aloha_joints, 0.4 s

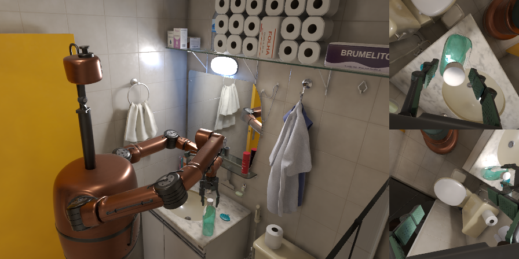R joints 109 30 -72 69 -71 102 -116, 507 64 505, 0 0 -100, 0 100 0, 138. L joints 72 69 -79 86 -88 77 -65, 564 329 207, 2 2 -100, -99 12 -2, 73. Torso joints 601. Camera 497 -1073 1258, -3 93 -37, 100 4 3
[1.262, 1.203, -1.373, 1.502, -1.533, 1.338, -1.131, 0.53, 1.901, 0.528, -1.250, 1.201, -1.246, 1.776, -2.024, 1.00, 0.601]

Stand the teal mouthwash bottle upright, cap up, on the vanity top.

[1.370, 1.254, -1.321, 1.518, -1.465, 1.484, -1.140, 0.63, 1.901, 0.528, -1.250, 1.200, -1.246, 1.776, -2.025, 1.00, 0.601]
